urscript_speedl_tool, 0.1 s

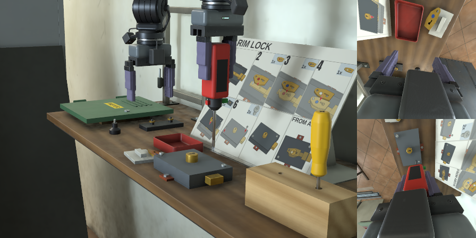R 76 146 1019, 0 100 0, 84 0 54, 46. L -68 234 1257, 0 100 0, -86 0 -50, 94. Base. Camera 367, 0 23 97, 100 -1 0

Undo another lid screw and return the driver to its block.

speedl(in_tool([-0.057, 0.030, 0.036, 0.00, 0.00, 0.00]), a=5) # right
rq_move(156) # right
speedl(in_tool([0.000, 0.000, 0.000, 0.00, 0.00, 0.00]), a=5) # left
rq_move(0) # left
set_base([0.000, 0.000, 0.00])
